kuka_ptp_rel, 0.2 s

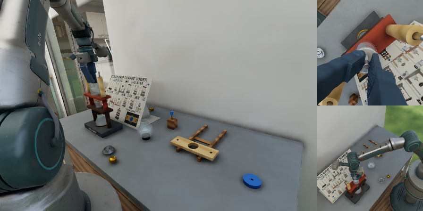R joints -41 34 74 0 69 111, 515 425 280, 5 3 -100, 94 35 5, 10. Torso joints 84. Base. Camera -23 -320 423, 79 51 -34, 52 -85 -7

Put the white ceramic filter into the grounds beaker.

PTP_REL {A1 -0.03, A2 0.10, A3 -0.15, A4 0.00, A5 0.16, A6 0.03}
GRIP(25.5)
